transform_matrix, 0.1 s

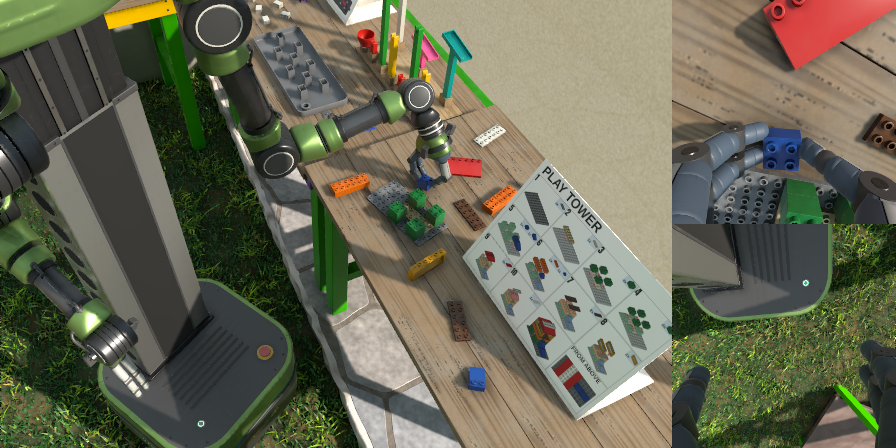R 72 -221 645, 0 0 -100, 100 0 0, 126, tips 0 -75 146, 12 74 147, -12 74 147. L 380 562 793, 0 0 -100, 99 -13 0, 25, tips 0 20 144, 12 -22 146, -12 -22 146. Base. Camera 823 -417 1942, -37 50 -79, 80 60 0
right matrix: -0.001 1.000 -0.002 0.072 1.000 0.001 0.001 -0.221 0.001 -0.002 -1.000 0.645; gripper: 0.126; thumb: 0.000 -0.075 0.146; index: 0.012 0.074 0.147; middle: -0.012 0.074 0.147
left matrix: 0.127 0.992 0.000 0.380 0.992 -0.127 -0.001 0.562 -0.001 0.000 -1.000 0.793; gripper: 0.025; thumb: 0.000 0.020 0.144; index: 0.012 -0.022 0.146; middle: -0.012 -0.022 0.146
base: 0.000 0.000 0.000

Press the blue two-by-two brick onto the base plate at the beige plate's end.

right matrix: -0.001 1.000 -0.001 0.072 1.000 0.001 0.002 -0.221 0.002 -0.001 -1.000 0.645
left matrix: 0.135 0.990 0.029 0.380 0.990 -0.136 0.032 0.562 0.036 0.024 -0.999 0.816; gripper: 0.010; thumb: 0.000 -0.007 0.130; index: 0.012 0.003 0.136; middle: -0.012 0.003 0.136
